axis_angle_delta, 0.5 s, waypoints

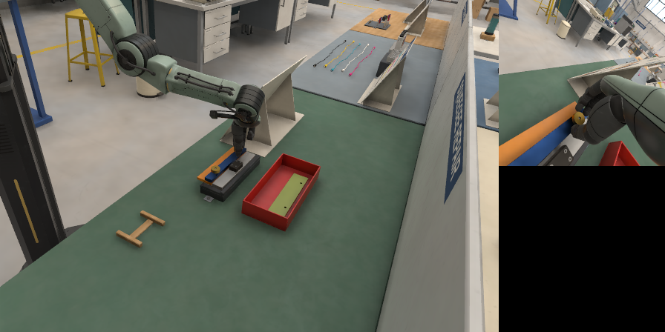R 556 -267 74, 1 0 -100, 43 90 0, 30, tips 19 32 149, 31 81 150, 8 81 150, -14 49 79. Base. Camera 118 -1179 712, 38 72 -57, 91 -41 10

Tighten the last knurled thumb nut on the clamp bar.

position: -0.1 0.1 0.1; rotation: 0.00 0.03 1.00 26.5; gripper: 3.0; thumb: 0.0 0.0 0.0; index: 0.0 0.0 0.0; middle: 0.0 0.0 0.0; ring: 0.0 0.0 0.0
base: 0.0 0.0 0.0
